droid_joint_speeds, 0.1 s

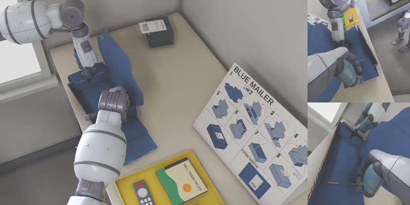R joints 44 19 -43 90 39 -60 -23, 724 36 36, 23 -5 -97, 49 87 8, 0, tips 23 40 132, 29 58 133, 9 57 78. L joints 57 38 -44 85 70 -90 -57, 693 260 104, -1 33 -94, -4 94 33, 6, tips 22 -37 154, 31 -70 148, 8 -56 81. Torso joints 554. Base. Camera 300 -715 1141, 38 50 -77, 80 -61 0

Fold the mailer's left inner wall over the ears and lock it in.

[0.00, 0.00, 0.00, 0.00, 0.00, 0.00, 0.00, 1.00, 0.000, 0.000, 0.000, 0.000, 0.000, 0.000, 0.000, 0.000, 0.000, 0.02, 0.01, 0.01, 0.02, 0.02, -0.04, 0.02, 0.90, -0.002, 0.048, 0.000, -0.015, -0.079, 0.020, 0.000, 0.008, 0.028, 0.000, 0.000, 0.000, 0.00]
